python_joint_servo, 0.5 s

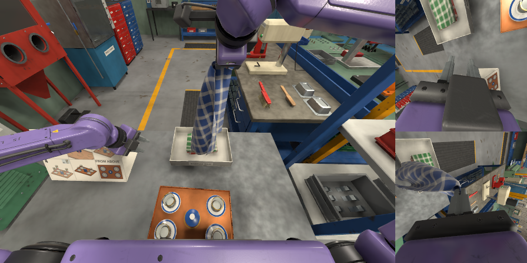R joints 156 27 69 101 80 91 -49, 491 -61 1396, 71 0 -71, 71 0 71, 3. L joints 169 67 14 138 -70 -57 -50, 432 227 1093, 40 -25 -88, -75 46 -47, 33. Torso joints 831. Base. Head 0 50. Camera 127 1 1543, 64 0 -77, 0 -100 0
right.servo_j([2.725, 0.473, 1.204, 1.760, 1.392, 1.590, -0.849])
right.gripper.move(0.003)
left.servo_j([2.944, 1.177, 0.243, 2.407, -1.227, -0.995, -0.865])
left.gripper.move(0.033)
torso.move(0.831)
base.move(0.000, 0.000, 0.000)
head.move(0.002, 0.872)

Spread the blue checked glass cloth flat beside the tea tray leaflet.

right.servo_j([2.725, 0.473, 1.206, 1.764, 1.394, 1.589, -0.844])
right.gripper.move(0.005)
